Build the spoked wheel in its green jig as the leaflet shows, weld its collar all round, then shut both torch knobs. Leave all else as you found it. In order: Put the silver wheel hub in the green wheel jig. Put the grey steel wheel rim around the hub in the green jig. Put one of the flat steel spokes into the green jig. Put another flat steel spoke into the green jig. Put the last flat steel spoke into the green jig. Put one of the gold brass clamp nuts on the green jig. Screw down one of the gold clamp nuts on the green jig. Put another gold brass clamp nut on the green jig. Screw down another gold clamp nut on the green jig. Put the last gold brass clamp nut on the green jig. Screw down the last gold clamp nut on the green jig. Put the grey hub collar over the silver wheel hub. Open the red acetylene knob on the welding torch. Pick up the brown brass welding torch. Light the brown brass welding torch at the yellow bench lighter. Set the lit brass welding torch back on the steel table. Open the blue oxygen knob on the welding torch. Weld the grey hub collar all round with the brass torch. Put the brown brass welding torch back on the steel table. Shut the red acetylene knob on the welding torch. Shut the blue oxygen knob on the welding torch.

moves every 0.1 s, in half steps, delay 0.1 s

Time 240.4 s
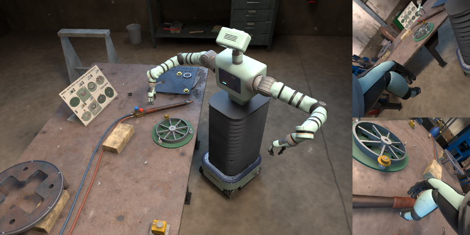C543 R437822657510599510461513409041t513513604i520566606m506566605e501777719 L615785477500600500598500481019t513476604i518444606m503445605e680756526

R530514712488504497500e594522550
R553506717489508502500e600510549
R577498721493512503500e602498545
R601490718496514502500e600486541
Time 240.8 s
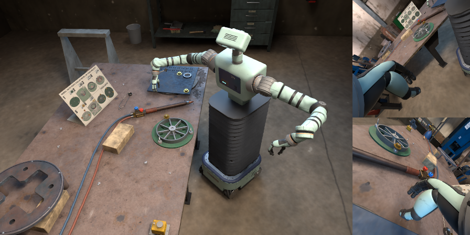C543 R446825704511599499457504410041t513513604i520566606m506566605e523780729 L615784478500600500598500481019t513476604i518444606m503445605e680755526

R613478700501516503500e597476535
R615466675504516505500e587470528
R608460644504512508500e576468520
R595460613506510509500e563474514
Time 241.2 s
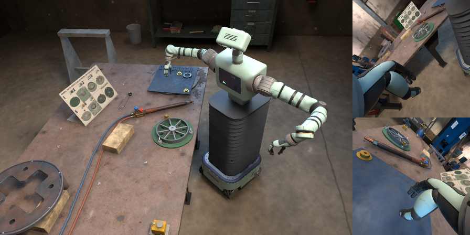C543 R471819746506600496447500415041t513513604i520566606m506566605e543774736 L615784478500600500598500481019t513476604i518444606m503445605e680755526

R576464581507508507500
R552474552505504503500
R525486527503502499500
R507496507
